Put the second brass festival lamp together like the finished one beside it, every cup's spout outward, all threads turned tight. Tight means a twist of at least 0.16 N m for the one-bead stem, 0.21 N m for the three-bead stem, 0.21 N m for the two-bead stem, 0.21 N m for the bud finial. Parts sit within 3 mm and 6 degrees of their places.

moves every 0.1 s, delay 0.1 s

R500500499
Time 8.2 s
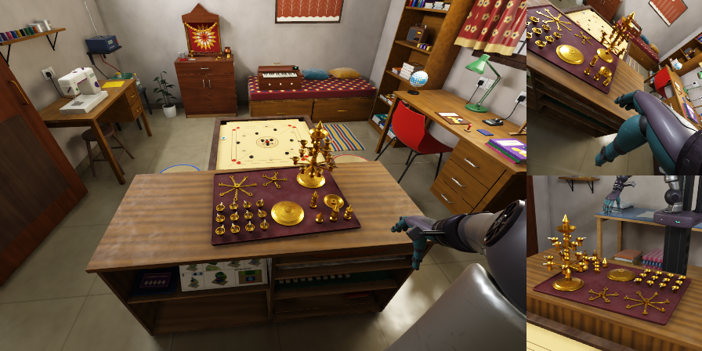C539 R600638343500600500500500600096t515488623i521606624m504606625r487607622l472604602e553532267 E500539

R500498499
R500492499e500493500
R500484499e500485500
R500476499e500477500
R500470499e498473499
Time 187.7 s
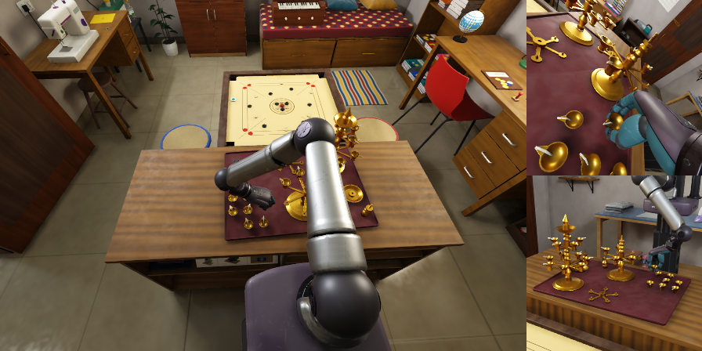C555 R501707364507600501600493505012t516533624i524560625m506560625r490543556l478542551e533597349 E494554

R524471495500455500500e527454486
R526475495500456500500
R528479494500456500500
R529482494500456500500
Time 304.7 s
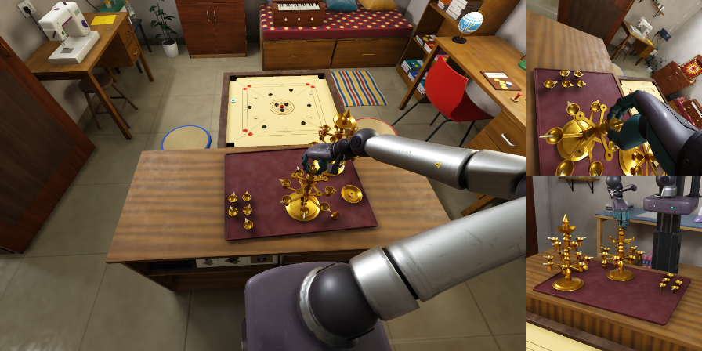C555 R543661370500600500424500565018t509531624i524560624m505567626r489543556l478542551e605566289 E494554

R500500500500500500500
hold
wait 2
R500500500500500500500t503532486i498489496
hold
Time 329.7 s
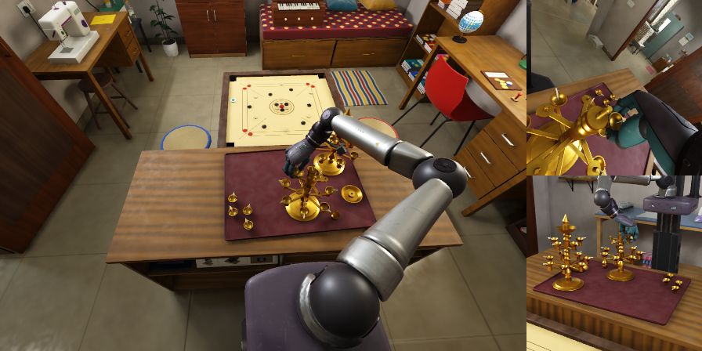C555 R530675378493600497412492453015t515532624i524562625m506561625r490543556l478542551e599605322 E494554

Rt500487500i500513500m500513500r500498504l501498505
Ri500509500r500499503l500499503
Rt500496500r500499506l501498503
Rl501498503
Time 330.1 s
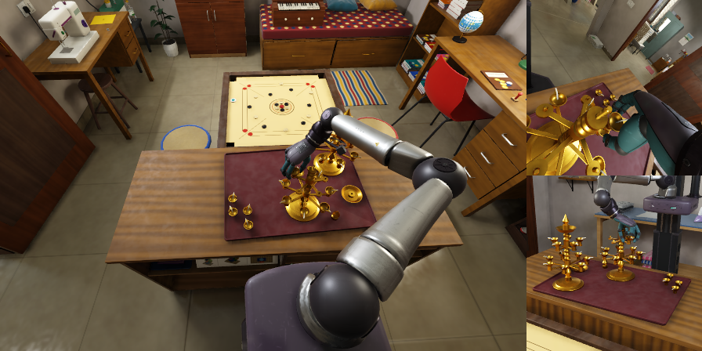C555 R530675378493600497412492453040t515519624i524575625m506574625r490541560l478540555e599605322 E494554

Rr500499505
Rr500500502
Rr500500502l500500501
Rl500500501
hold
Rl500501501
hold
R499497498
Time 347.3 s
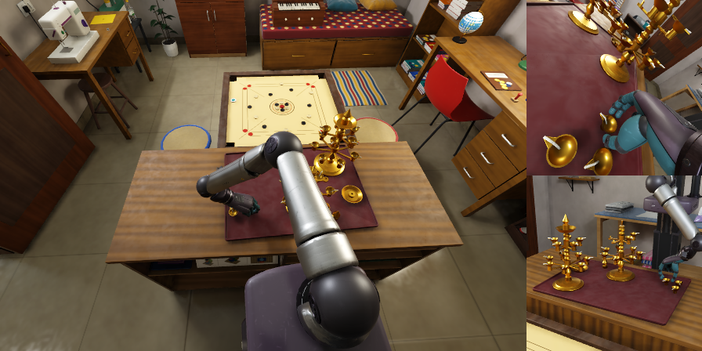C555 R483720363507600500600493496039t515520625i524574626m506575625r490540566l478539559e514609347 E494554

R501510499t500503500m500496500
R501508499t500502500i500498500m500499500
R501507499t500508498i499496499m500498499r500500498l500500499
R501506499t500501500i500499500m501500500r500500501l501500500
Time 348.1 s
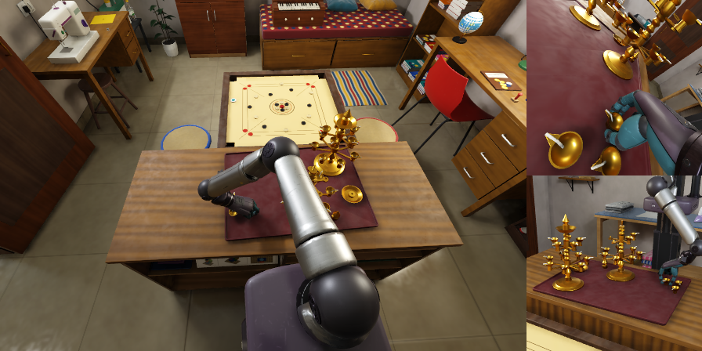C555 R483725363507600500600493496025t515528624i524567625m506569625r490540566l479539559e512613347 E494554

Rt501510497i499494499m500496498r500500497l501500497
R501500499t501510497m500495498
Rt501508498i500496499m500496499r500500497l501501497
Rt500505499i500496499r500500497
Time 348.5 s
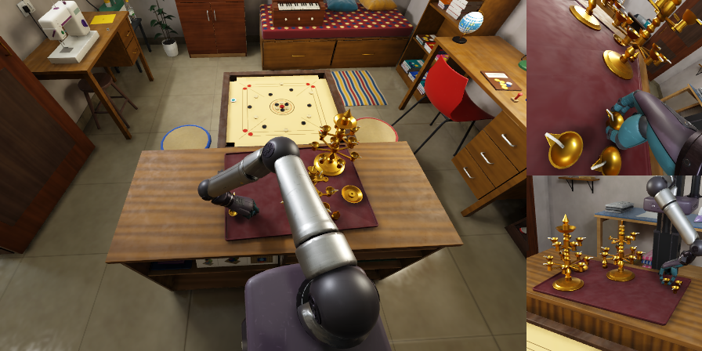C555 R483725363507600500600493496014t516535622i523564625m506565624r490540563l479539557e512613347 E494554

Rm500498500r500500497l500500498
Rt500505499i499495499m500498500r500500497l500500498
Rt501506499l500500498
Rm500498499r500501497l500501498
Rt501507498i499495499m500497499l500501498
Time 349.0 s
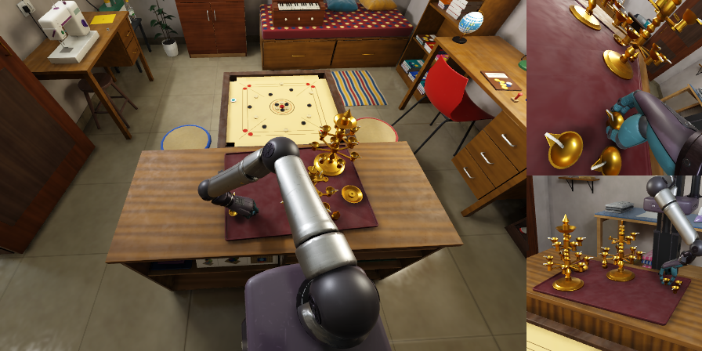C555 R483725363507600500600493496013t515535623i523563625m506564624r490540559l479540554e512613347 E494554

Ri499494499
Rr499501499l500501499
Rl500501499
hold
Rt502508498r500501499
hold
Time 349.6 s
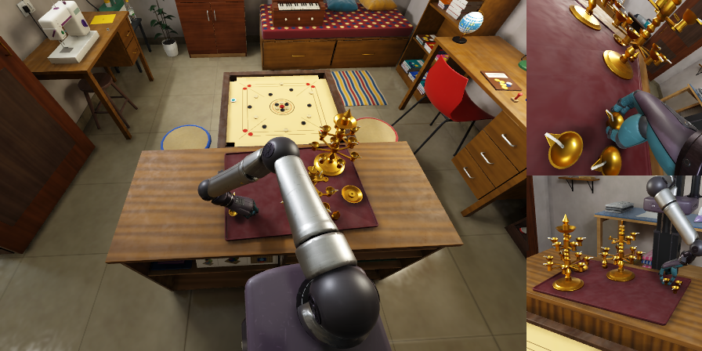C555 R483725363507600500600493496013t515535623i523562625m506563624r490542557l478542551e512613347 E494554

hold
R502488502
R504476506
R509463518500499500500
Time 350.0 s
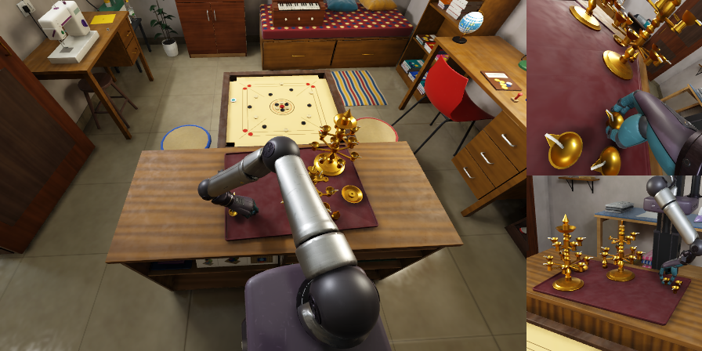C555 R483723363507600500600493496013t515535623i523562625m506563624r490542556l478542551e513613347 E494554

R514458530500498500500
R519457541500497500500
R522459548
R524461551500497500500
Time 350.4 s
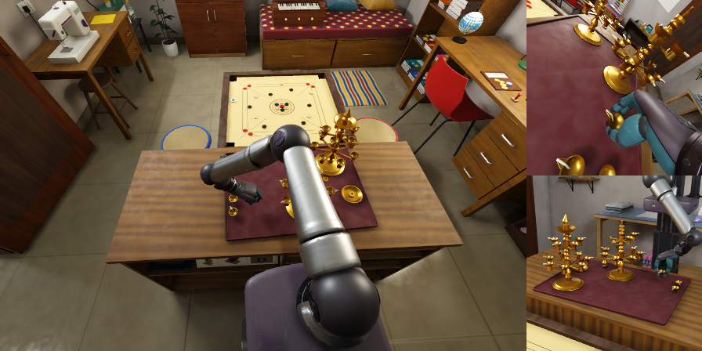C555 R488710373507600500600493498013t515535623i523562625m506563624r490542556l478542551e518604348 E494554

R525462552
R528461549501497500500
R532460544501497500500
R538457536501497500500
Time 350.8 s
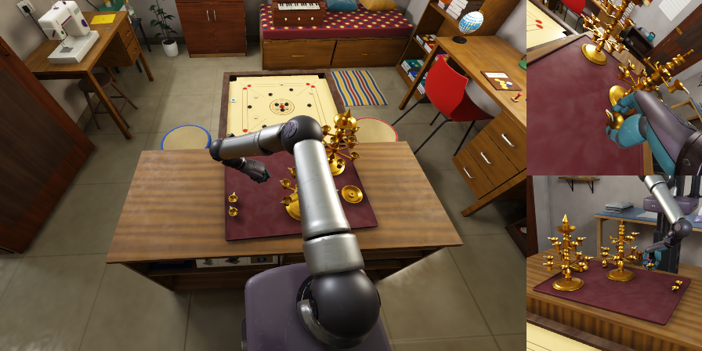C555 R496697390507600500600493501013t515535623i523562625m506563624r490542556l478542551e524597348 E494554

R544456527500497500500
R549456515500497500500
R552457504500496500500
R554458492
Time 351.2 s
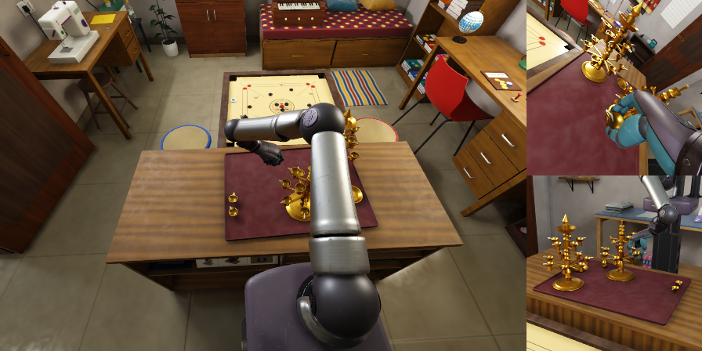C555 R511683399507600500600493505013t515535623i523562625m506563624r490542556l478542551e534587347 E494554

R554460484500497500500
R554463478500497500500
R555466475500497500500
R555474474500497499500
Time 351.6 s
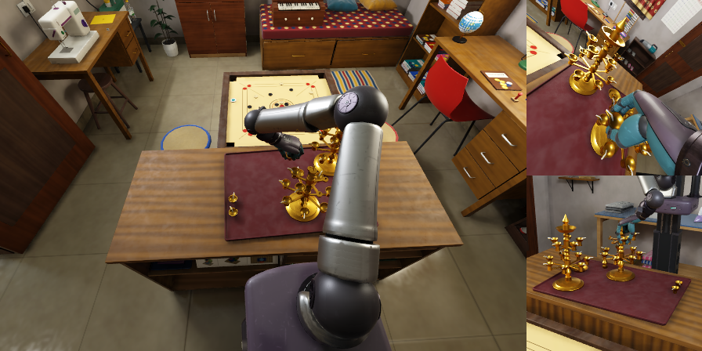C555 R528670395506600501599493509013t515535623i523562625m506563624r490542556l478542551e548572340 E494554

R553484474e536473472
R540501480500498500500
R524514487
R510516494
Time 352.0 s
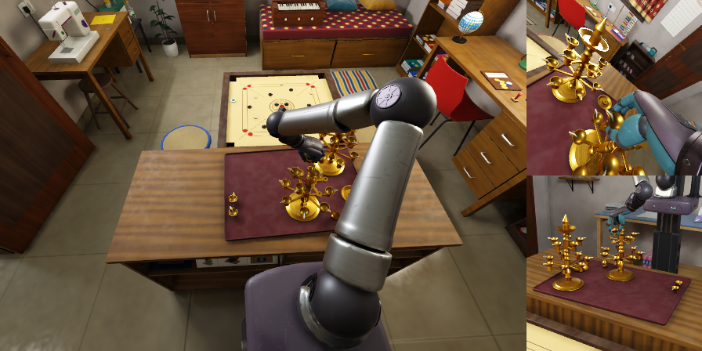C555 R544666387507600501599493512013t515535623i523562625m506563624r490542556l478542551e560562331 E494554

hold
hold
hold
hold
hold
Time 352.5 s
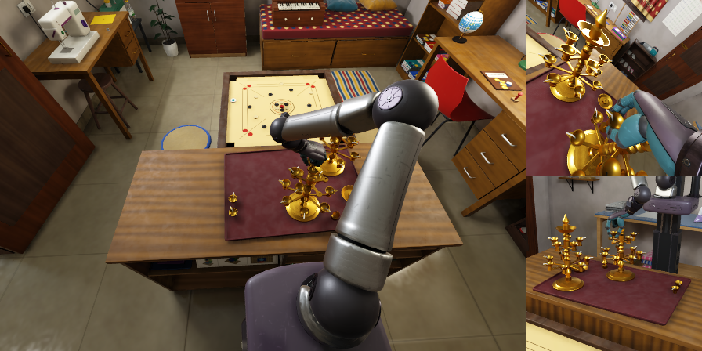C555 R546670386507600501599493512013t515535623i523562625m506563624r490542556l478542551e562563331 E494554

R500500500500502500500
R499501500500505500500
R499503500500507500500
R500504499
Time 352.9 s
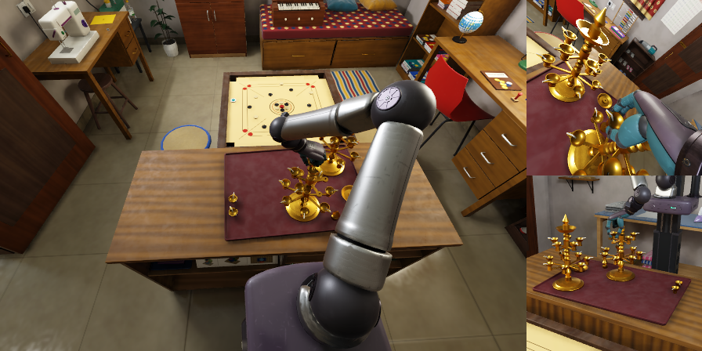C555 R545670386507600501599493509013t515535623i523562625m506563624r490542556l478542551e562564331 E494554

R501505499
R501506499
R500506499
R500506499
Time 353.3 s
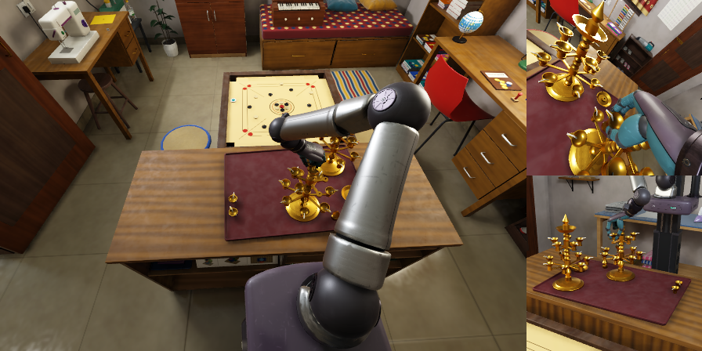C555 R546672386507600501600493505013t515535623i523562625m506563624r490542556l478542551e561565333 E494554

R500506499
R500506499
R500504499
R500502499
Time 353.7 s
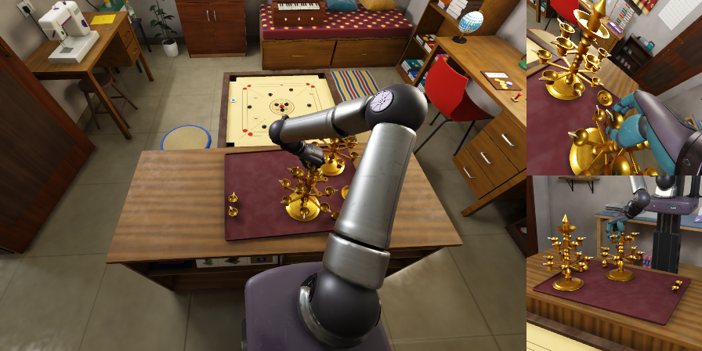C555 R545674386507600501600493505013t515535623i523562625m506563624r490542556l478542551e561567334 E494554

hold
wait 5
R500500499
hold
hold
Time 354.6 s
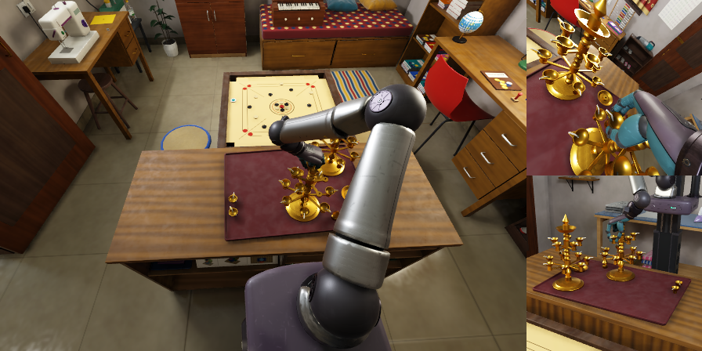C555 R545675386507600501600493505013t515535623i523562625m506563624r490542556l478542551e561567334 E494554

Rt500504499i500497499m500499499
R500499499t500499500i500499500m500499500
Rt500498500i500502500m500502500
Rt500496500i500504500m500504500
Rt500488501i500511500m500512501r500499502l500499501
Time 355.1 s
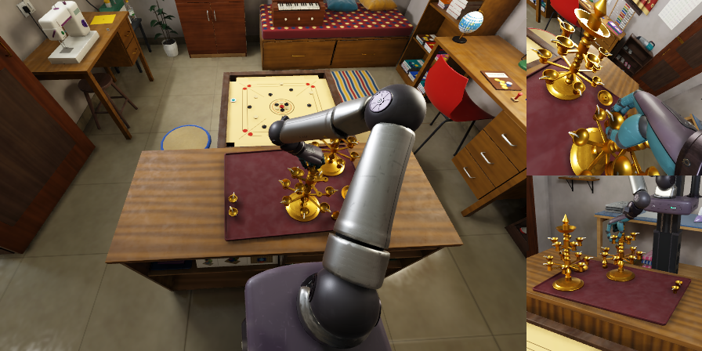C555 R545675386507600501600493505015t515533623i523563625m506563624r490542556l478542551e561567334 E494554

Rt500487501i500511500m500512501r500497503l501497503
Rt500490501m500507501r500499506l500499504
Rt500495500r500500504l500499503
Rr500500503
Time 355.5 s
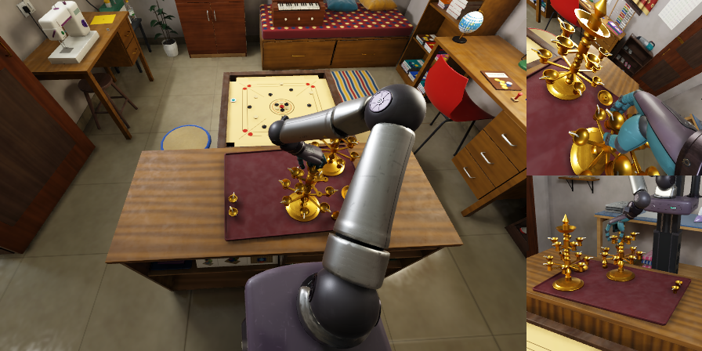C555 R545675386507600501600493505039t515521624i523575625m506575625r490540560l478540554e561567334 E494554

Rr500500502l500500503
Rt500499500r500500502
Rr500500502l500501503
Rr500500502l501500502
